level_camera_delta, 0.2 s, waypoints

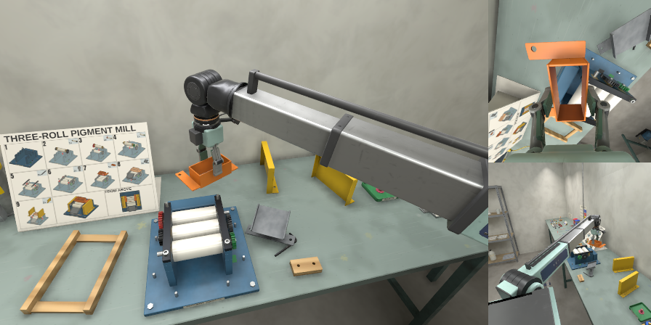R -90 433 590, 0 100 0, 66 0 -75, 55. Base. Camera 648, 1 58 81, 100 -1 0

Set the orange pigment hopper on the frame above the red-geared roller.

R480494439500532500495 B500500500
